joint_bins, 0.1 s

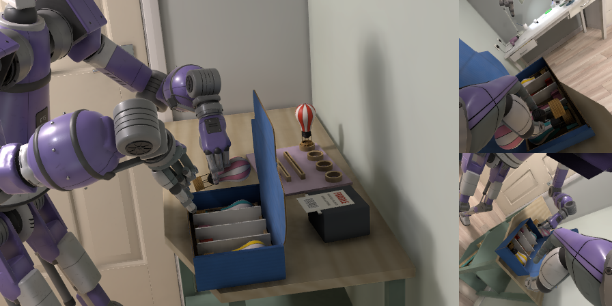R joints 71 54 -34 76 -74 95 74, 508 -300 271, 38 17 -91, -41 91 0, 18, tips 15 24 125, 15 70 126, 6 43 74, -10 40 66. L joints 45 35 -37 114 56 -76 -15, 424 79 135, 1 4 -100, -46 89 3, 11, tips 15 -28 124, 15 -64 125, 6 -45 63, -11 -43 56. Torso joints 498. Base. Camera 928 -1326 815, -29 88 -39, 96 28 -9

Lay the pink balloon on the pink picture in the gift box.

128 128 128 128 128 128 128 46 128 128 128 128 128 128 128 128 128 128 128 128 136 117 124 110 134 127 120 0 128 128 128 128 128 128 128 128 128 128 128 128 128 128 128 128
